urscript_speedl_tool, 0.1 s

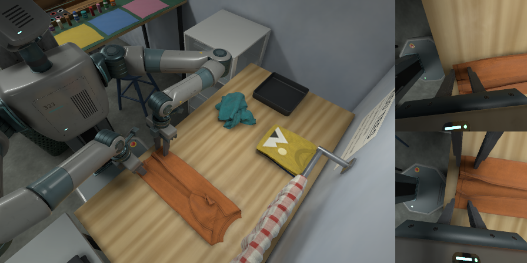R -241 808 380, 11 99 13, 75 0 -66, 38. L -159 810 471, -12 98 -14, 75 -1 -67, 39. Base. Camera 1608, 0 82 57, 100 0 0

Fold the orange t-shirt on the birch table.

speedl(in_tool([0.007, 0.007, 0.004, 0.00, 0.00, 0.00]), a=5) # right
rq_move(179) # right
speedl(in_tool([-0.007, 0.007, 0.001, 0.00, 0.00, 0.00]), a=5) # left
rq_move(176) # left
set_base([0.000, 0.000, 0.00])
